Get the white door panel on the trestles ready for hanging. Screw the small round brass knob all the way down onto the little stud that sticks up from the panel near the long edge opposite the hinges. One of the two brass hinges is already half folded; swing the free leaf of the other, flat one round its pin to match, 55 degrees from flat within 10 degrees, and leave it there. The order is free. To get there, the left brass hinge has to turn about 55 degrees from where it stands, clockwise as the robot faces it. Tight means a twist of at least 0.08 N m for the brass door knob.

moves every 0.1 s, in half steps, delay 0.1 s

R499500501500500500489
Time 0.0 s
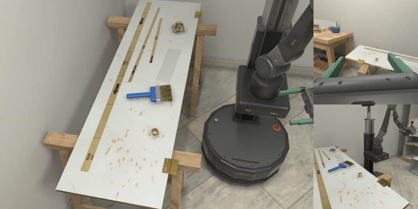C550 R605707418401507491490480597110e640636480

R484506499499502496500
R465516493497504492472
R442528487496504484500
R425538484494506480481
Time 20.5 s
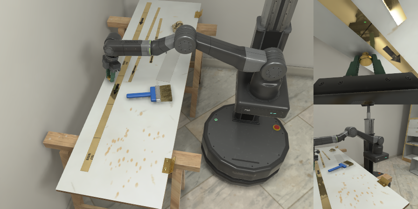C550 R422781535478596485558500419031e523705520

R504498499500536500500
R504498499500538500500
R504498499500538500500
R504498499500538500500
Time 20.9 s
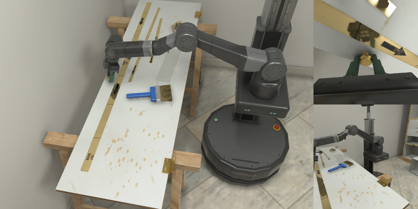C550 R422781535474596492529500404031e524701518

R504498499500538500500
R504498499500538500500
R506498500500538500500
R506498500500538500500
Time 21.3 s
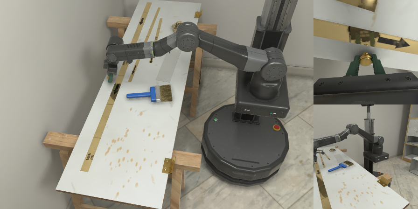C550 R422781535473596499504500400031e525699515

R504498499500538500500
R504498499500538500500
R504498499500538500500
R506498500500538500500
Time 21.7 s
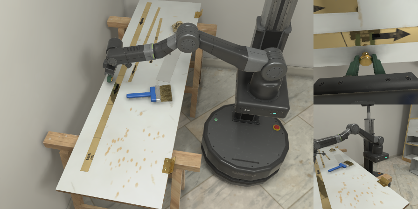C550 R422781536474596507476500403031e525699513

R506498500500538500500
R506498500500538500500
R504498499500538500500
R504498499500538500500
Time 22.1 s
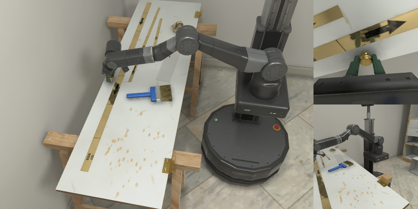C550 R422781536477596514449500414031e524701511

R504498499500538500500
R506498500500538500500
R506498500500538500500
R507498499500538500500
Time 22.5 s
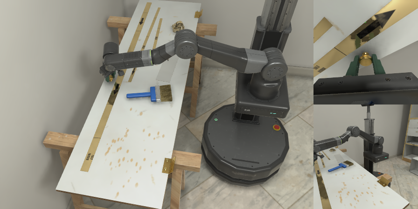C550 R422781536482596521425500434031e522705509

R507498499500538500500
R506498497500534500500
R506498497500522500500
hold
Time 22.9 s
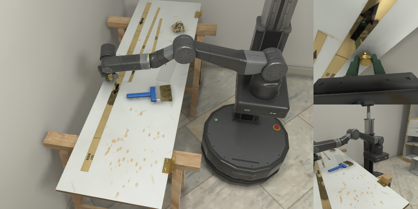C550 R422781536487596524413500450031e521711508

hold
R503498500
hold
hold
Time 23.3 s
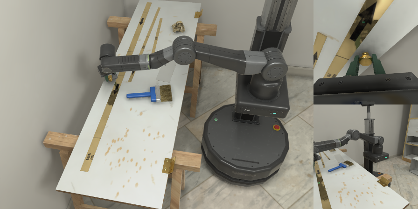C550 R422781536487596524413500451031e520712508

hold
R504498499500500500510
R504498499500500500509
hold
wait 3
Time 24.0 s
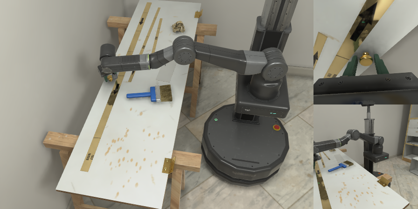C550 R422781536487596524413500451040e520712508

hold
R503498497490490499500
R504498496480480497500
R503496497476474498500
R503496497476470498500
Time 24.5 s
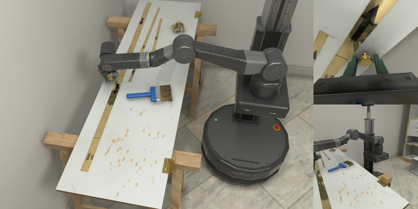C550 R422781536486598513418496443040e521710512

R503496497489446497500
R501498499506414497500
R504498499514396497500
R504498499516392499500
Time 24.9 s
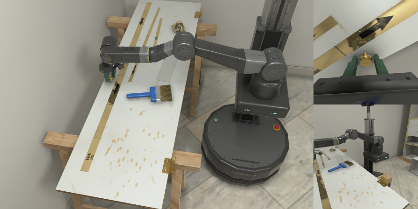C550 R422781535486599502456495410040e521711514

R503498500516392499500
R503498500516394499500
R503498500516394499500
R501498499516392499500
